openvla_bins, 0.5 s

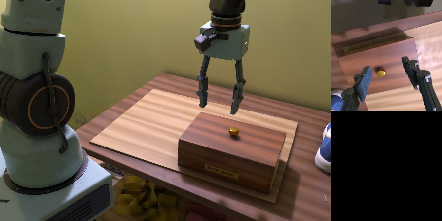R 128 -22 777, 1 87 50, -89 -22 39, 66. Base. Camera 592, 0 -86 -50

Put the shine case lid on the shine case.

110 126 114 129 128 128 166 128 128 128
